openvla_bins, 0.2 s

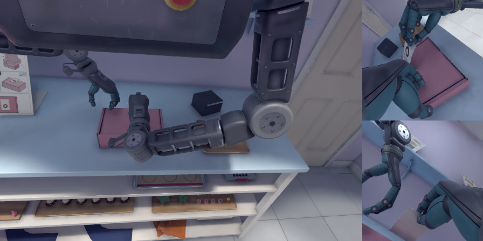R -165 -64 737, -17 -19 97, 3 -98 -19, 0, tips 15 40 124, 23 50 125, 6 51 125, -10 43 56. L -306 -60 772, -33 73 60, -93 -16 -32, 46, tips 15 -17 124, 21 -78 125, 4 -78 125, -12 -78 122. Base. Camera 624, 13 -76 -64

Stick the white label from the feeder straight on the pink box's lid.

126 137 131 127 131 131 0 128 128 128 128 128 128 128 128 128 128 128 128 128 128 128 128 128 128 124 128 128 128 128 128 128 128 128 128 128 128 128 128 128 128
